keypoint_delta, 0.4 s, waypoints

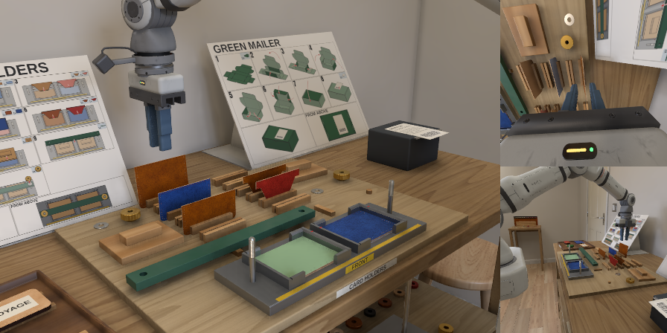R -163 245 845, 0 100 0, -64 0 77, 22. Base. Camera 1191, -1 33 94, 100 2 0

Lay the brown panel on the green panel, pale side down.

R501530496 B500500500
